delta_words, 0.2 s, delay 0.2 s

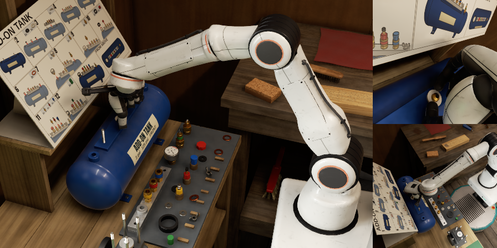R -194 1078 1357, 0 100 1, -19 -1 98, 12, tips 25 42 155, 25 90 156, 9 62 96, -14 58 85, -31 58 77. Base. Camera 1263, 0 63 78, 100 -1 0

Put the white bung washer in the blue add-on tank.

R down 1 tipaway 0 open 11t499493501i499507500m500499505r500500503l501499503 B500500500
